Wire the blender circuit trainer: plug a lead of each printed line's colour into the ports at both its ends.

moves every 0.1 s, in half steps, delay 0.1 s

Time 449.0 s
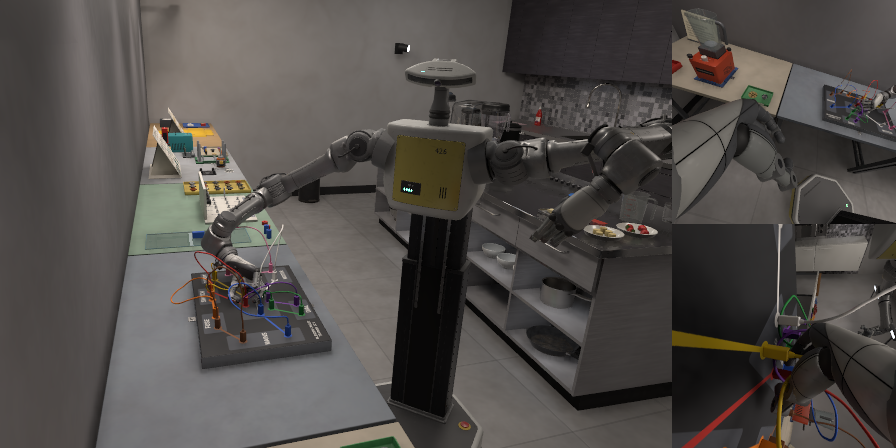C518 R444676588505560420600500506018t516528622i517576624m507547579r489543571e453620699 L621589515472573563568469566014t516471622i518427623m506453580r489456571e712540565

hold
R502500502i500498500
R500490512i500498500
R499472528i500498500
R498442544
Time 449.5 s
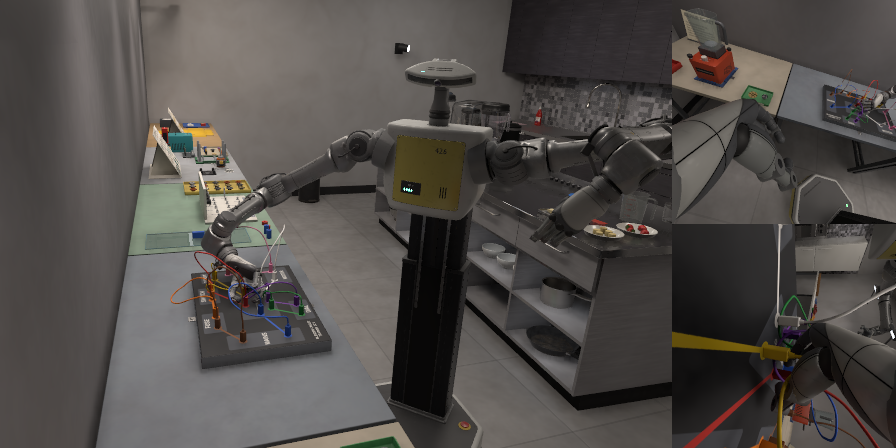C518 R444676589505560420600500506016t516529622i517574624m507547580r489543571e453619700 L621589515472573563568469566014t516471622i518427623m506453580r489456571e712540565

R498414555i500499500
R499390549e486424554
R500374535e482416542
R501366518502504500500e480410531
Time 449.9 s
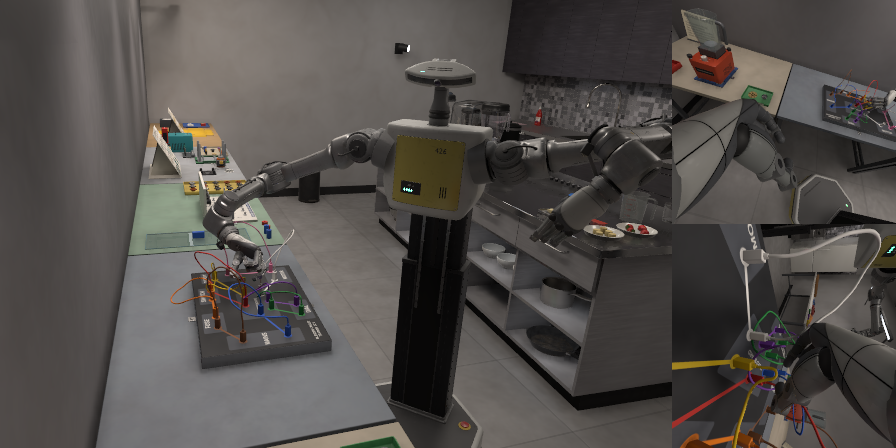C518 R444659599504560420600501506015t516529622i517573624m507547580r489543571e452607712 L621589516472573563568469566014t516471622i518427623m506453580r489456571e712540565

R501368504508510501500e480404521
R503378494520522502500e478384510
R504392487532536504500e478350500
R509420475538542503500e477350471
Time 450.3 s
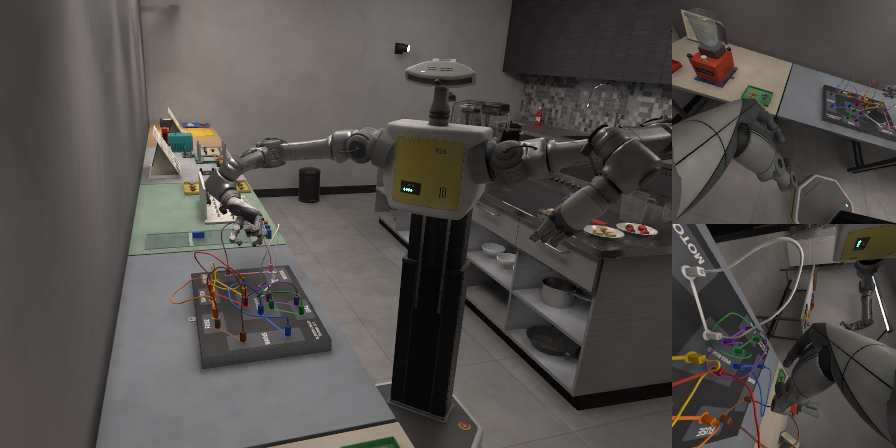C518 R443633601497566425600502497015t516529622i517573624m507547580r489543571e448585717 L621589515472573563568469566014t516471622i518427623m506453580r489456571e712540565

R511448463536542500500
R506462458533540498500
R501466460531538495500
R499462463532540492500
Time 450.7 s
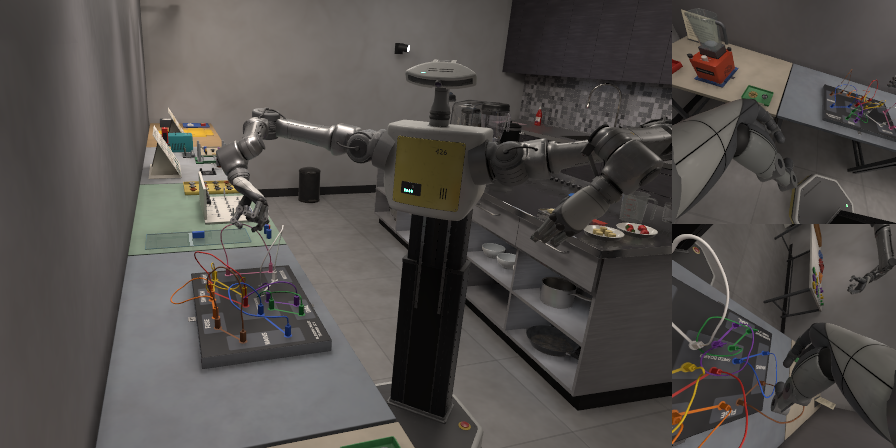C518 R444621595477584450595507469015t516529622i517573624m507547580r489543571e443560709 L621589515472573563568469566014t516471622i518427623m506453580r489456571e712541565

R500454465532544490500
R502448468535548486500
R500442465536552482500
R500440465536556478500
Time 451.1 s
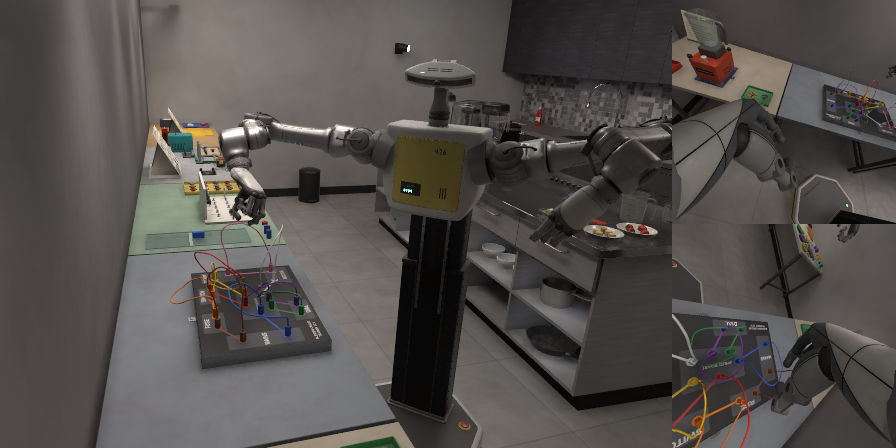C518 R444611587474595485579512440015t516529622i517573624m507547580r489543571e437565692 L621589516472573563568469566014t516471622i518427623m506453580r489456571e712541565

R498438467537556474500
R495438469534556472500
R495436471530558469500
R499440484526560466500
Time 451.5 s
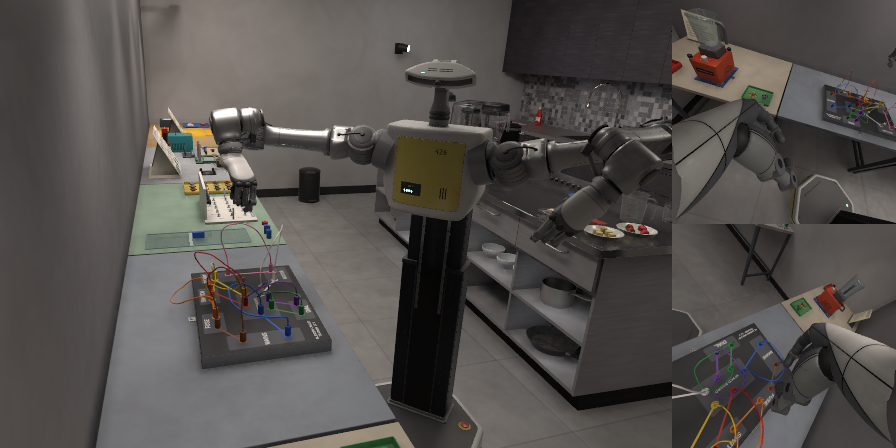C518 R444600582491598515556518419015t516529622i517573624m507547580r489543571e435566678 L621589515472573563568469566014t516471622i518427623m506453580r489456571e712541565

R506444501525560464500
R517458529521560461500
R528476558518560458500e508464570
R533492577511560459500
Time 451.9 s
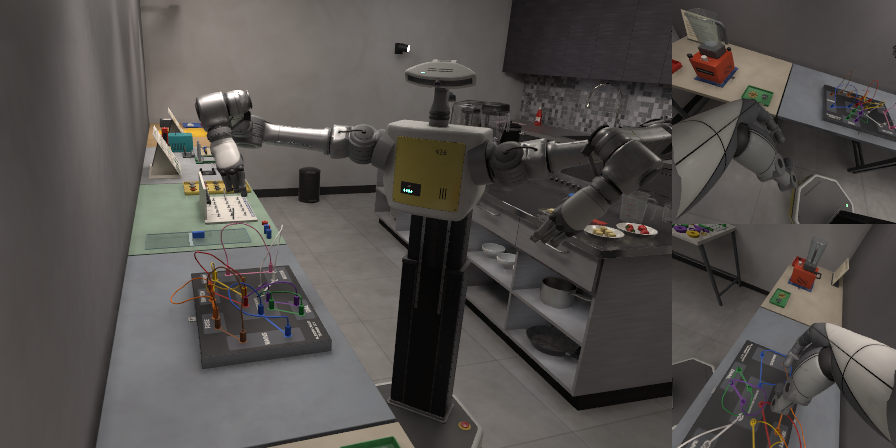C518 R446589582527592530522524406015t516529622i517573624m507547580r489543571e435562674 L621589515472573563568469566014t516471622i518427623m506453580r489456571e713540565

R535500586507556461500
R531506575506546467500
R525508555502532476500
R516508533501520486500
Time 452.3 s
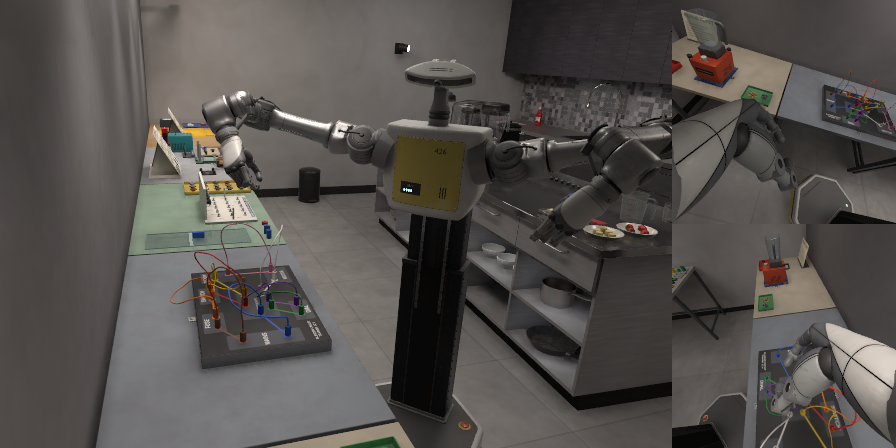C518 R455587597560578518491529405015t516529622i517573624m507547580r489543571e441549699 L621588516472573563568469566014t516471622i518427623m506453580r489456571e712540565

R511504520501510492500
R504502511501504496500
hold
hold
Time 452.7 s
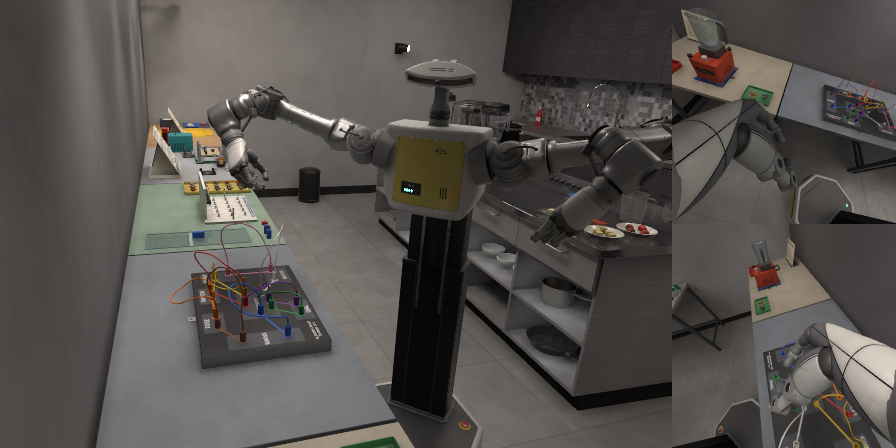C518 R457589602567573513484531406015t516529622i517573624m507547580r489543571e446542706 L621589515472573563568469566014t516471622i518427623m506453580r489456571e712541565

hold
hold
hold
hold
hold
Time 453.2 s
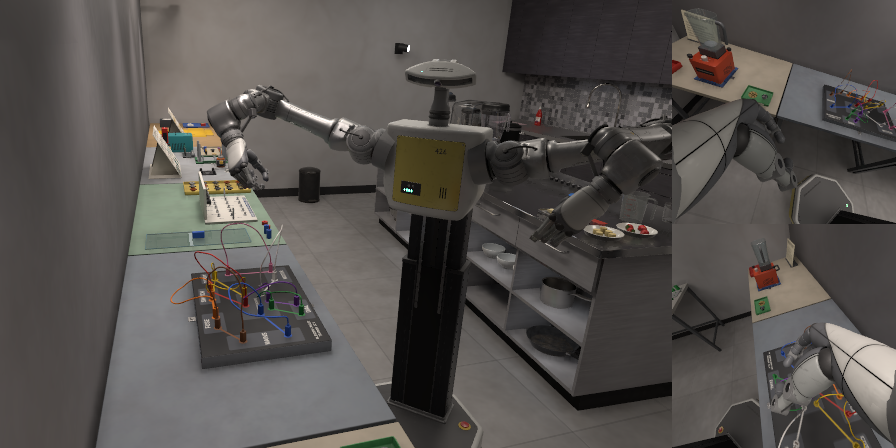C518 R457589602567573513484531406015t516529622i517573624m507547580r489543571e446541706 L621589515472573563568469566014t516471622i518427623m506453580r489456571e712540565

hold
R501500504
hold
hold
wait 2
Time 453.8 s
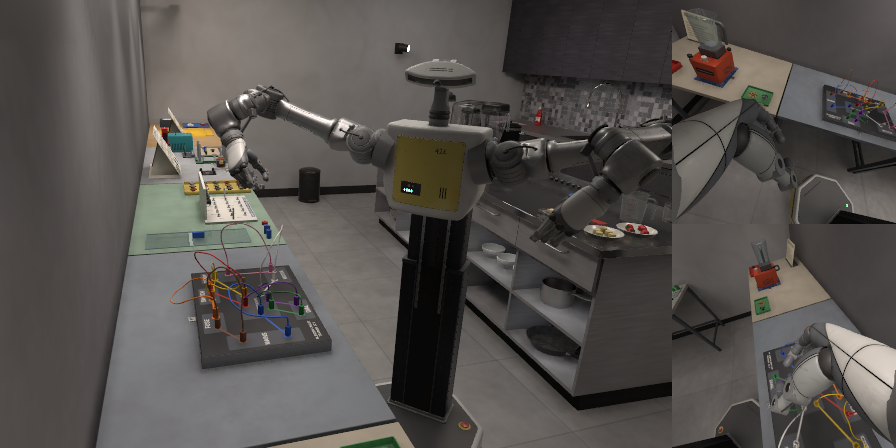C518 R457589602567573513484531406015t516529622i517573624m507547580r489543571e446541706 L621589515472573563568469566014t516471622i518427623m506453580r489456571e712540565

hold
hold
hold
hold
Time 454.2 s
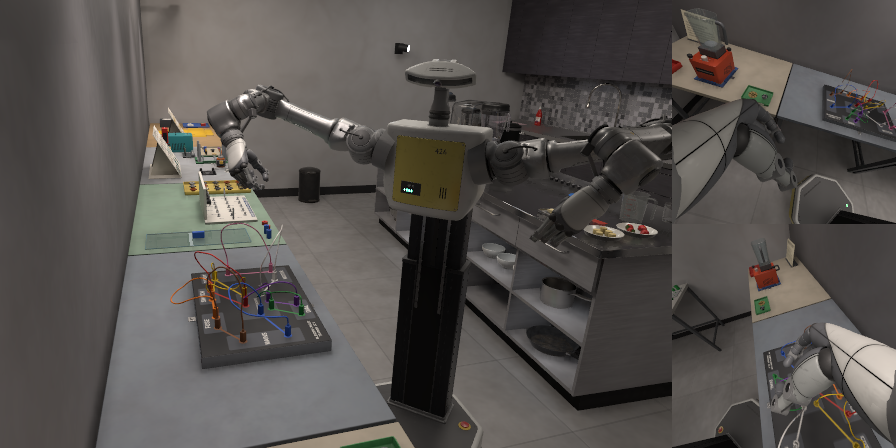C518 R457589602567573513484531406015t516529622i517573624m507547580r489543571e446541706 L621589515472573563568469566014t516471622i518427623m506453580r489456571e712540565

hold
hold
hold
hold
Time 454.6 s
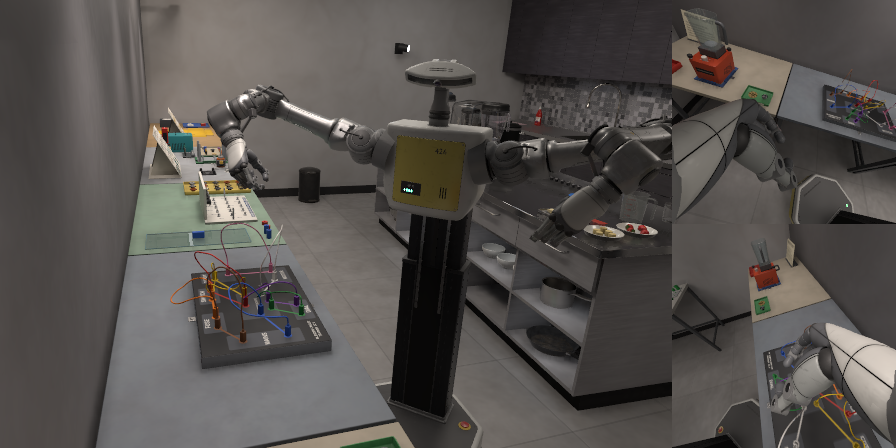C518 R457589602567573513484531406015t516529622i517573624m507547580r489543571e446541706 L621589515472573563568469566014t516471622i518427623m506453580r489456571e712540565

done
